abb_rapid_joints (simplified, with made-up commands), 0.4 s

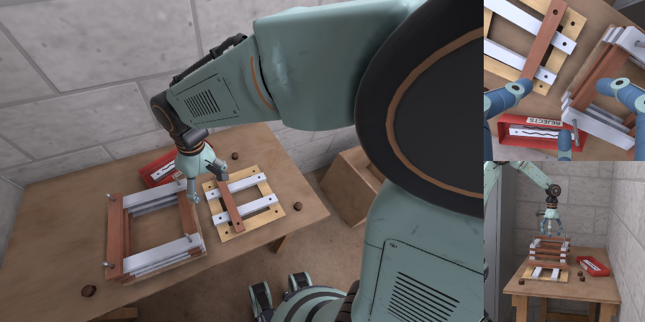R joints -34 9 109 -6 54 -61, 348 240 212, 0 1 -100, -15 99 1, 80, tips 0 -48 147, 42 24 147, -42 24 146. Torso joints 242. Base. Head -13 53. Camera 47 193 682, 59 -13 -80, -22 -98 0
MoveAbsJ [-34.5,9.0,108.5,-5.9,54.3,-61.2], v10, fine, tool0;
g_MoveTo 80.2;
Set_thumb [0.0,-47.9,146.6];
Set_index [41.5,24.1,146.5];
Set_middle [-41.6,24.5,146.5];
Set_torso [241.8];
Set_base [0.0,0.0,0.0];
Set_head [-12.5,52.7];

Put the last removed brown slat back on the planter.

MoveAbsJ [-27.6,14.5,116.1,-6.4,40.9,-66.6], v300, fine, tool0;
g_MoveTo 80.5;
Set_thumb [0.0,-48.4,146.4];
Set_index [41.8,24.6,146.2];
Set_middle [-41.9,24.8,146.7];
Set_base [0.1,0.3,0.0];
